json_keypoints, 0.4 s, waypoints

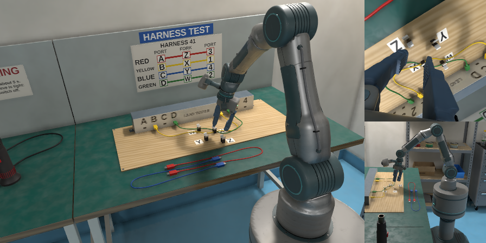R 547 33 77, 21 19 -96, 70 65 28, 40. Base. Camera -435 517 679, 84 -28 -47, -35 -94 -7
{"arm": {"points": [522.2, 10.0, 192.0, 526.5, 13.5, 68.5, 568.4, 52.4, 85.4]}, "base": [0.0, 0.0, 0.000]}

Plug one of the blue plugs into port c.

{"arm": {"points": [426.5, 83.5, 193.8, 430.1, 84.3, 70.2, 485.7, 98.3, 86.2]}, "base": [0.2, 0.0, 0.000]}
